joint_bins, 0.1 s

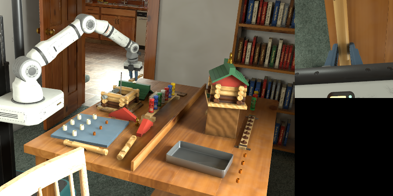R joints -56 53 68 9 47 149, 443 623 53, 3 25 -97, 99 -13 0, 24. Torso joints 417. Base. Camera 1019 -1492 654, -21 93 -32, 97 24 6

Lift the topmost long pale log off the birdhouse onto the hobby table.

128 130 128 128 126 128 0 128 128 128 128
